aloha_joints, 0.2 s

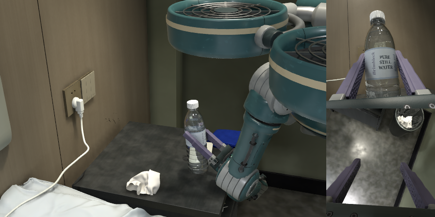R joints -36 70 39 126 86 -78 141, 276 -307 653, 30 28 -91, 86 -49 13, 80. L joints 10 16 -66 67 -101 -105 -63, 339 201 646, 71 45 54, 54 -84 -2, 56. Torso joints 272. Camera -545 724 1199, 81 -40 -42, -45 -90 -2
[0.180, 0.271, -1.159, 1.168, -1.757, -1.839, -1.096, 0.70, -0.622, 1.218, 0.681, 2.197, 1.499, -1.367, 2.455, 1.00, 0.272]

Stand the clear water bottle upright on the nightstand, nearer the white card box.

[0.116, 0.214, -1.097, 1.028, -1.913, -1.893, -0.974, 0.57, -0.622, 1.219, 0.680, 2.197, 1.499, -1.366, 2.455, 1.00, 0.272]
